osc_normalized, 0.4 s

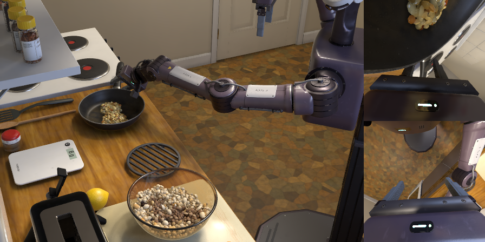R 305 42 380, 0 0 -100, 0 100 0, 110. L 856 66 46, 79 -20 -59, 62 35 71, 46. Camera 12 1594 1069, 29 -77 -57, -94 -35 0

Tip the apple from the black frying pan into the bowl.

[-0.003, -0.001, 0.001, 0.000, 0.000, 0.000, -1.00, 0.037, -0.008, -0.030, 0.000, 0.000, 0.000, 0.16]
